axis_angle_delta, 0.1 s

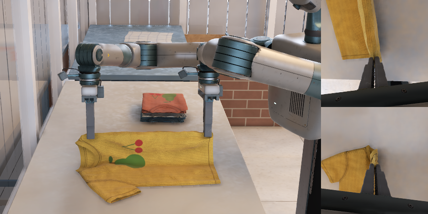R 735 -231 105, 6 15 -99, -35 -92 -16, 4. L 380 -94 105, 6 15 -99, -35 -92 -17, 4. Base. Camera 1246 1284 792, -42 -84 -35, -90 44 2

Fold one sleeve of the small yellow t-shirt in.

right position: -0.7 -2.0 -1.8; rotation: 0.91 -0.42 0.00 2.3; gripper: 0.2
left position: -0.8 -2.0 -1.8; rotation: 0.98 -0.22 0.00 2.1; gripper: 0.3
